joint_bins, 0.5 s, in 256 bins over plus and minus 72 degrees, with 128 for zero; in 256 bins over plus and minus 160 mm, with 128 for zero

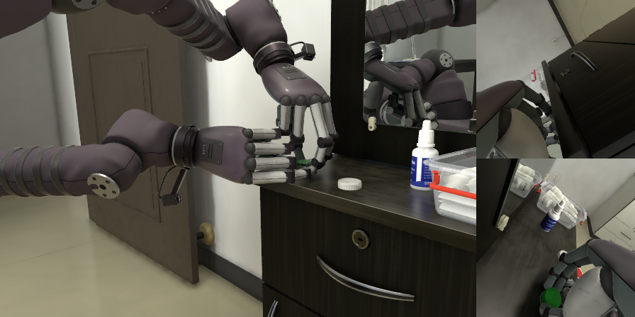R joints 14 56 27 57 -72 103 136, 694 -406 640, 0 -4 -100, -50 -87 3, 20, tips 15 25 139, 24 57 140, 6 62 140, -9 36 57, -23 36 52. L joints 4 111 79 78 -142 12 -57, 668 -401 635, 81 -57 -13, 57 82 1, 29, tips 15 -10 140, 15 -73 141, 7 -35 80, -9 -32 70, -22 -32 62. Torso joints 181. Camera 92 -680 789, 81 54 -21, 55 -84 -4

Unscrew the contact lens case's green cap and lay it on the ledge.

128 128 128 128 128 128 128 12 128 128 128 128 128 128 128 128 128 128 128 128 128 128 128 128 128 128 128 128 128 128 44 128 122 128 128 131 127 128 128 128 128 128 128 128 128 128 128
